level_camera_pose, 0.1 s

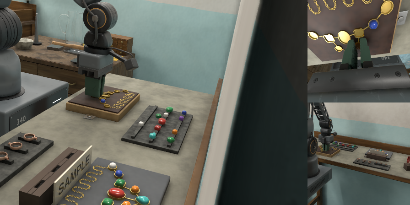R -117 284 817, -1 100 0, -26 0 -97, 10. Camera 1166, 5 34 94, 99 -14 0
R471571454499600500474500403010

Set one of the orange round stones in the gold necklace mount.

R471574454499600500474500403000
